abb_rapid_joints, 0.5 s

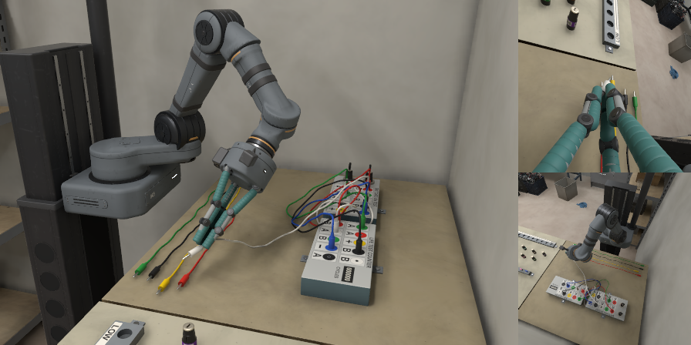R joints -30 56 24 118 -80 70 -143, 382 -258 907, -34 -67 -66, -47 -48 74, 8. Torso joints 640. Base. Camera 670 -971 1340, -23 90 -36, 97 25 1
MoveAbsJ [-30.3,56.0,24.5,118.1,-80.2,69.7,-142.8], vmax, fine, tool0;
g_MoveTo 8.2;
Set_torso [640.2];
Set_base [0.0,0.0,0.0];

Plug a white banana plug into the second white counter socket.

MoveAbsJ [-19.9,48.3,16.3,94.5,-52.7,81.5,-157.9], vmax, fine, tool0;
g_MoveTo 0.4;
Set_base [-0.1,0.1,0.0];
